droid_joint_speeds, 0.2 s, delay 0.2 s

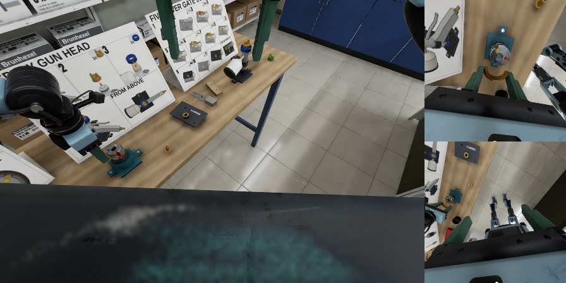R joints 119 7 -66 91 108 -115 91, 365 7 393, 0 0 -100, 0 -100 0, 110. L joints -47 112 48 128 -91 72 16, 346 326 112, 0 1 -100, -65 -76 -1, 50. Torso joints 496. Base. Camera 112 3 529, 56 2 -83, 4 -100 0

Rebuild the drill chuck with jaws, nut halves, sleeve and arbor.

[-0.02, 0.01, -0.01, 0.01, 0.00, 0.01, 0.00, 0.00, 0.01, 0.27, -0.40, -0.11, -0.10, -0.42, 0.13, 0.64, 0.004, 0.000, 0.000, 0.00]
